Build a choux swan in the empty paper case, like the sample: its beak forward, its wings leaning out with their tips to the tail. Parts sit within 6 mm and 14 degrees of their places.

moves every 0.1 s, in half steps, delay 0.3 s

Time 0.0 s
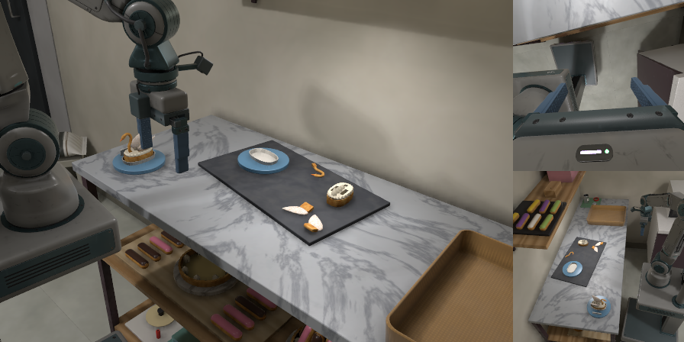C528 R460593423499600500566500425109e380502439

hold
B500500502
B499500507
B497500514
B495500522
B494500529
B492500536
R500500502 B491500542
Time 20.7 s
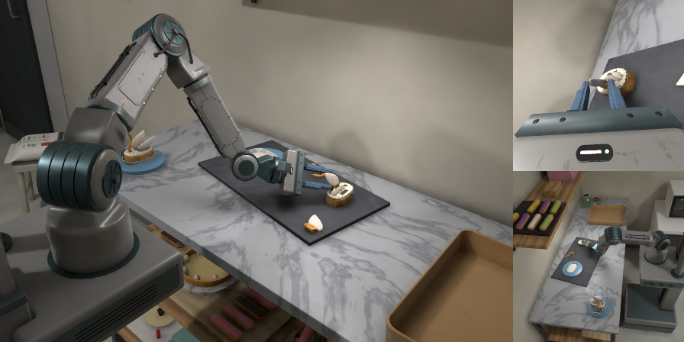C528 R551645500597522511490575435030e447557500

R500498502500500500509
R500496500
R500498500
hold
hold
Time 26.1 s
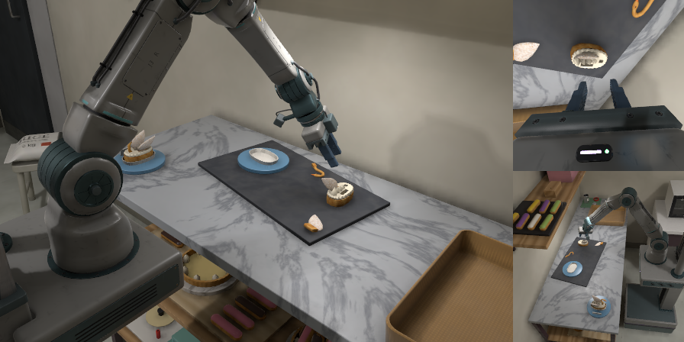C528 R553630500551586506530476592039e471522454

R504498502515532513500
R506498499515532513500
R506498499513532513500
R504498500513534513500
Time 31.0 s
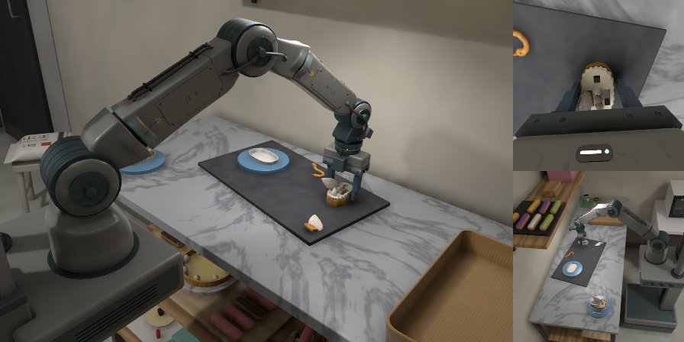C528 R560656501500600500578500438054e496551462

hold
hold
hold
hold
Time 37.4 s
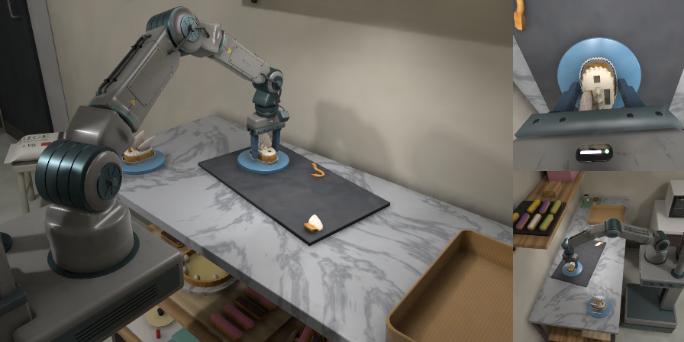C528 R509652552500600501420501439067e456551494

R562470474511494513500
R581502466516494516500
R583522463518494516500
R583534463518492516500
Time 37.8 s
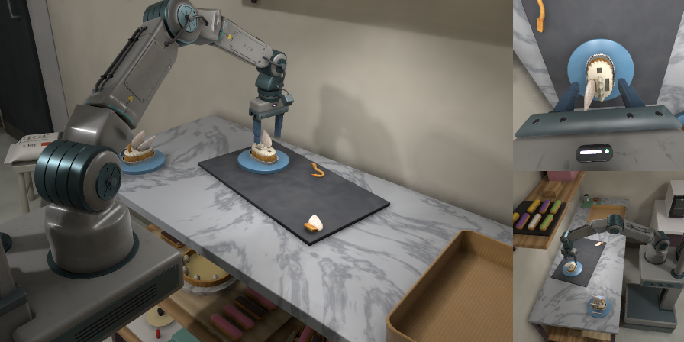C528 R512639550498600503421501438067e457546490

R583536465520492516500
R581538466518494514500
R573538468515494513500
R554534476513496511500
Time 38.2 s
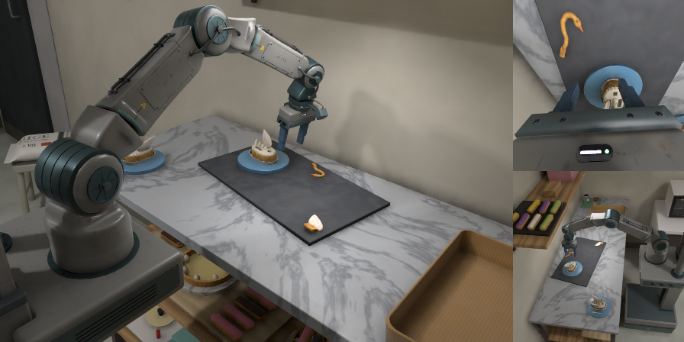C528 R530642543486598515425499434067e475550483

R537526484509498507500
R516512494504498504500
R504504500
R500500500
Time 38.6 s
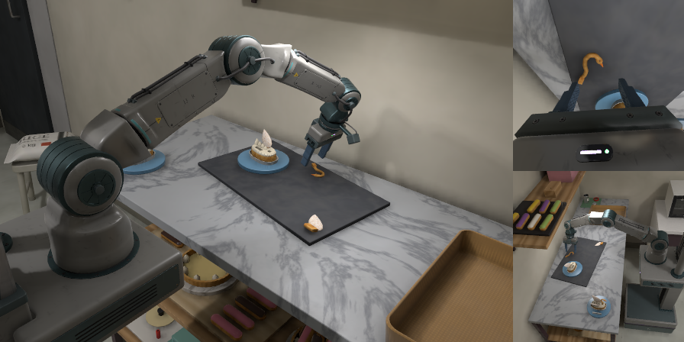C528 R545650536475594525427499431067e491562476

hold
R500500498
hold
R502504500500500498482
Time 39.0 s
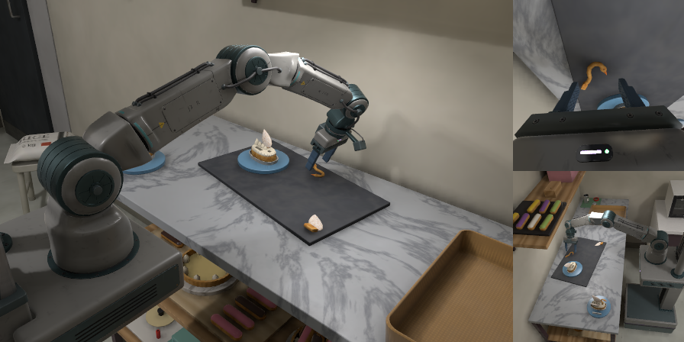C528 R547652535473593527428499430067e494565475

R504514500
R504522500
R504528500502500500500
R502528500
R500522500
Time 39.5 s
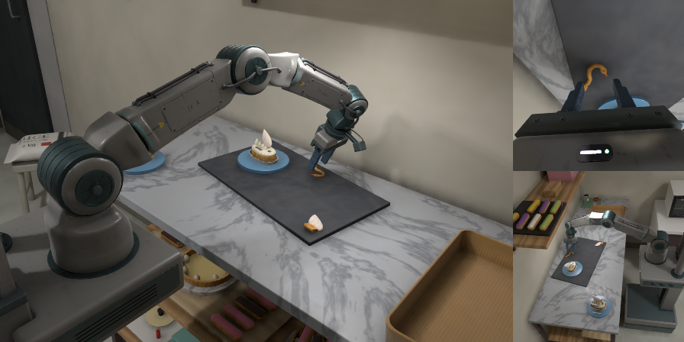C528 R547653535474593527428500430049e494566475

R500512502
hold
hold
R498500500500500500482
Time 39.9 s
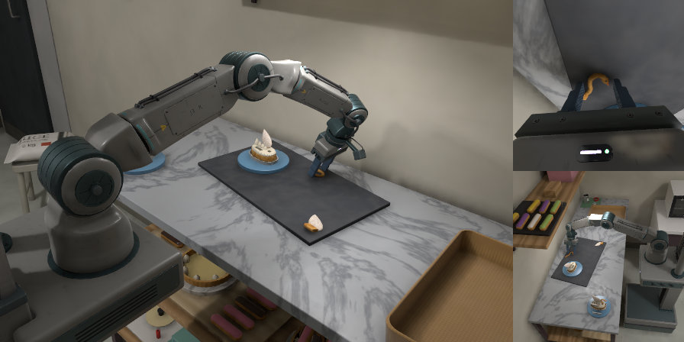C528 R548659535474593527428501430049e495569475

hold
R500500500
hold
hold
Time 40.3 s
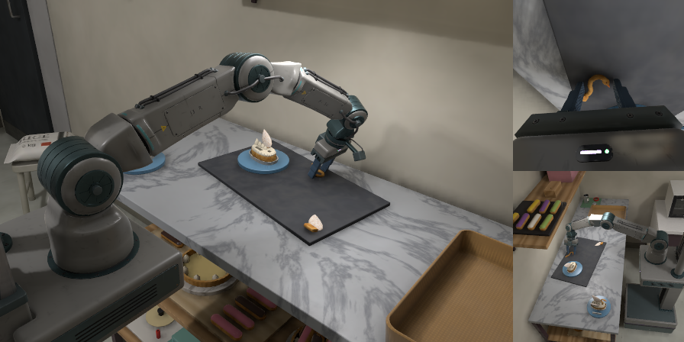C528 R548659535474593527428501430041e495569475

hold
hold
hold
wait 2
R498476500500498498500
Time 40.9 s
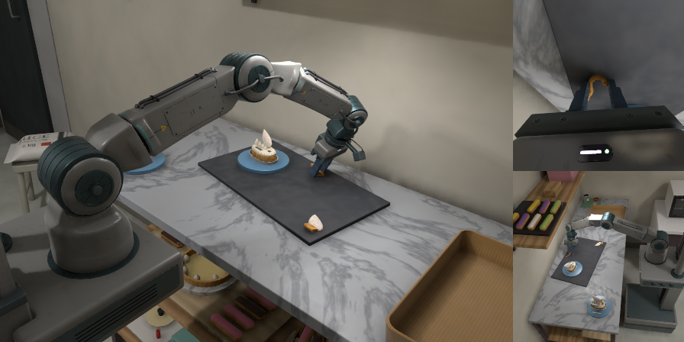C528 R548659535474593527428501430032e495569475

R496454500501496494497
R490444503507490485496
R484448504508482477509
R482452506507478471500e452426499
R481460508509478471500e452432499
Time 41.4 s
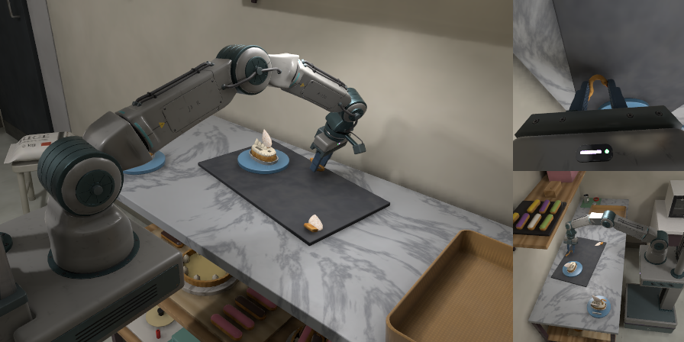C528 R547653535477593528430504429031e494565475

R481472506507478471500e457442494
R482480506505476469500
R482484506505476469500
R482486506505478469500
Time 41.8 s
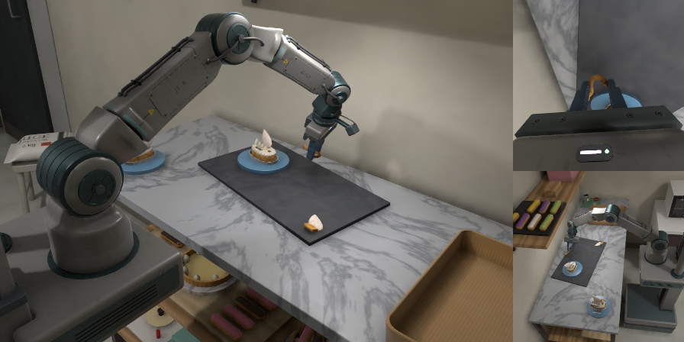C528 R543644537491595532445522420031e485550474

R482486506503478470500
R481486508501478470500
R481486506501478468500
R482486506501478468500
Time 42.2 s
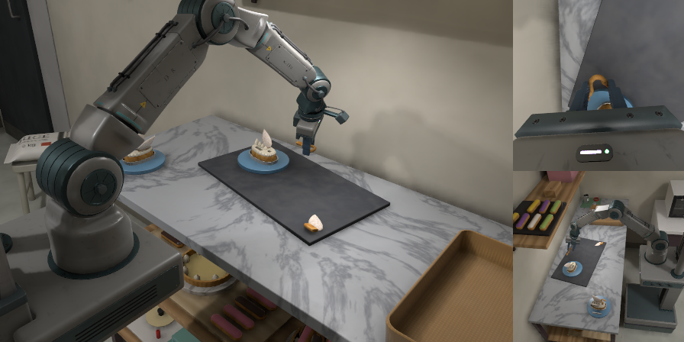C528 R540641538507593535466535413031e477540472

R482486506499478468500
R481488506497480470500
R481486506497480468500
R482486506497480468500
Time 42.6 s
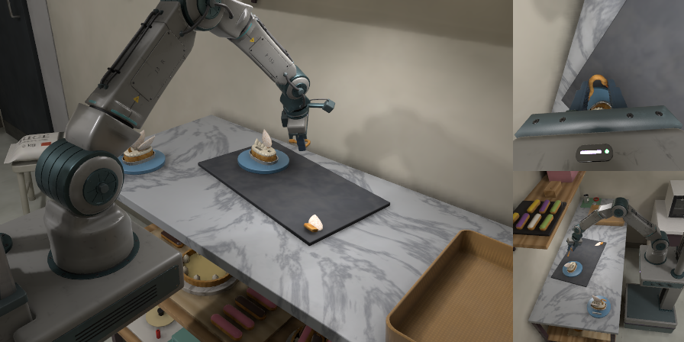C528 R536638539523590538491541409031e470533470

R482486506495480468500
R481488506493482469500
R481486506493482467500
R480486504493482467500
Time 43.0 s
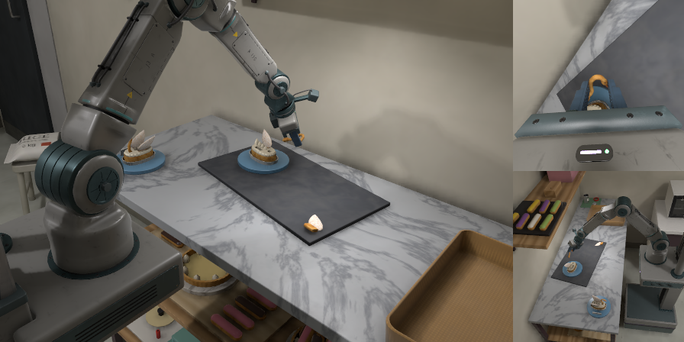C528 R532635541537584540514538409031e463528470

R480488504491482467500
R481488506491484467500
R481490506489484467500
R481490506489484467500
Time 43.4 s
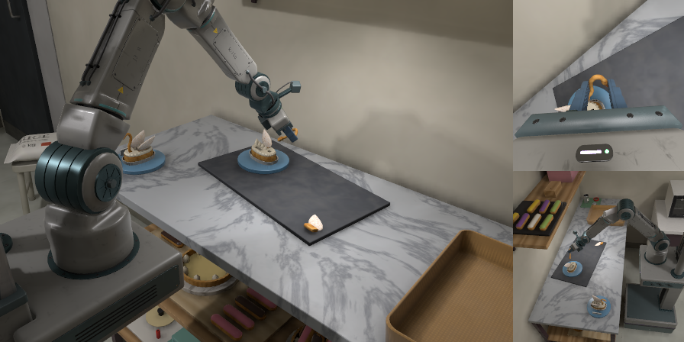C528 R527632542551575542535527410031e452526474

R481488506489486467500
R480490504489488467500
R480492504486488465500
R480494504484488465500
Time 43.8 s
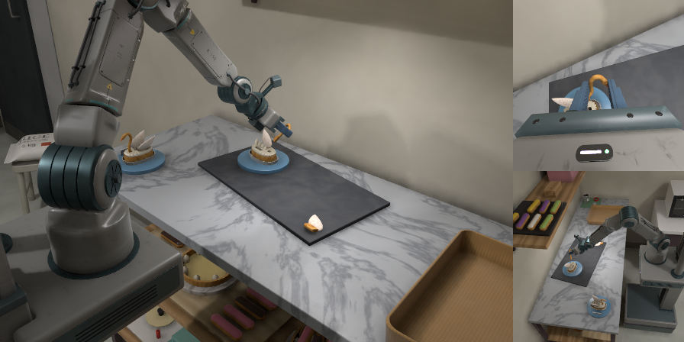C528 R523629543563564544551509414031e438528480

R479494506485488467500
R478496504485490467500
R480498504485492467500
R481500506487492467500
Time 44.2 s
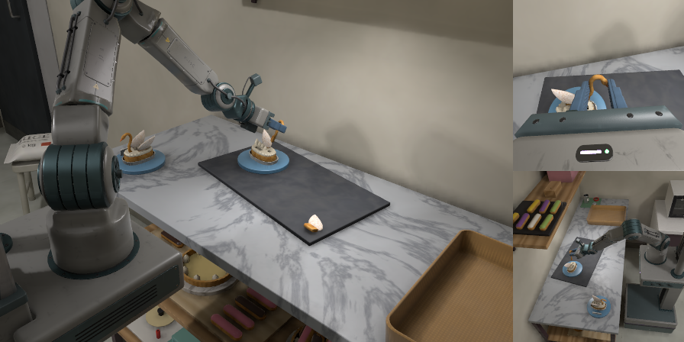C528 R519627544573552544558486420031e421535488

R484502504489494473500
R490502501492496483500
R496502500495498490500
hold
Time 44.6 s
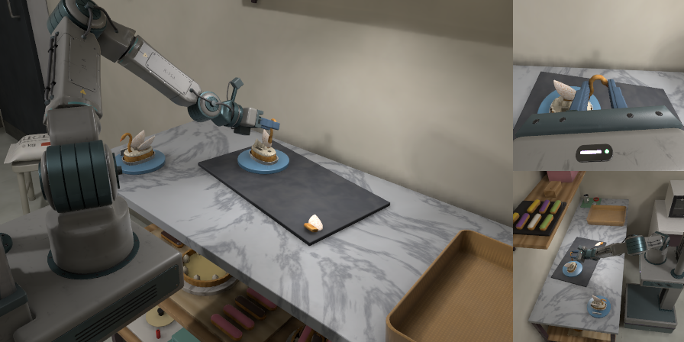C528 R515627546581538545558464427031e404547494

hold
hold
R500508500
R500516500500498502500
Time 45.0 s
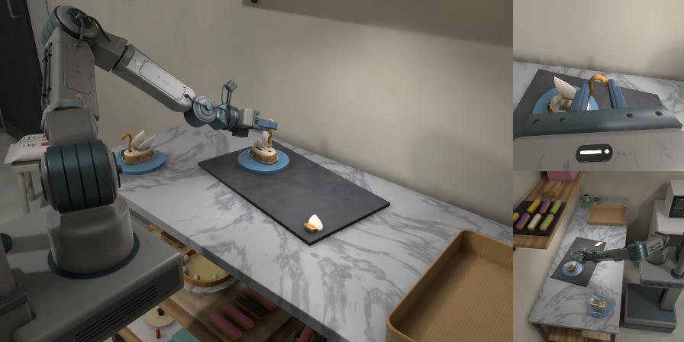C528 R514627546583535545556458429031e398554496

R500518500
R502518498500498500500
R500518500
R500516500500498500500
R502516500
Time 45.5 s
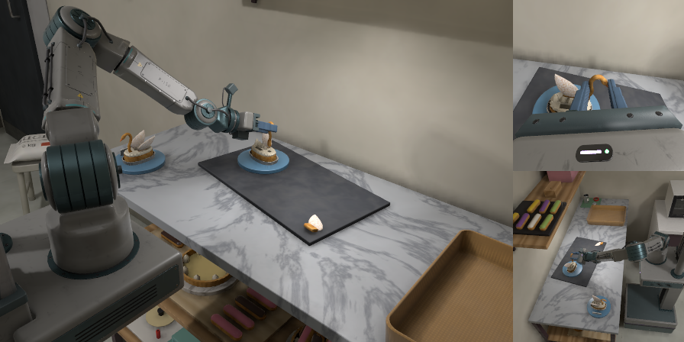C528 R514629546582535545557459429031e400554497

R502516498
R500516500
R498518500
R500516500
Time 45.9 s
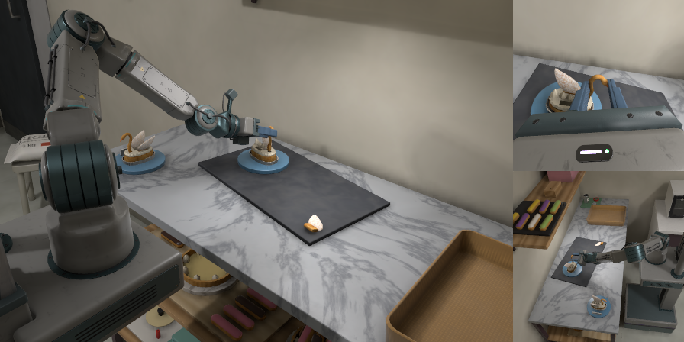C528 R514633546581535546558459430031e401557498

R500514500
hold
hold
hold
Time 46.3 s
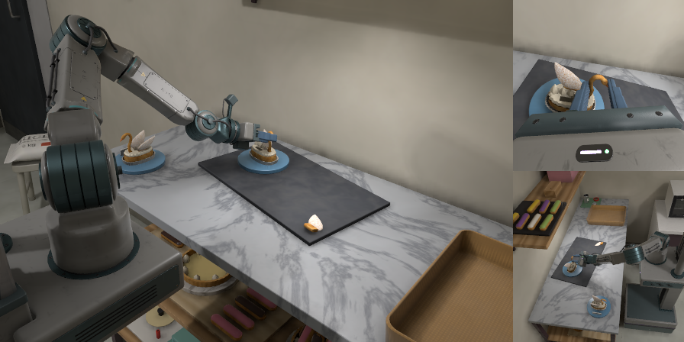C528 R514637546581535546558458430031e401559500

R500500500500500500518
hold
hold
hold
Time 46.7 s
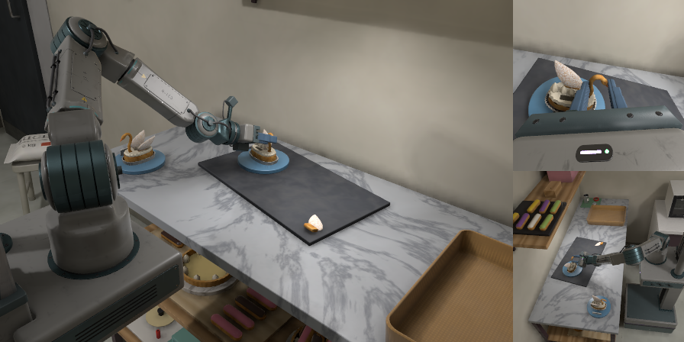C528 R514638546581535546558459430031e401560500

hold
hold
hold
R487490491
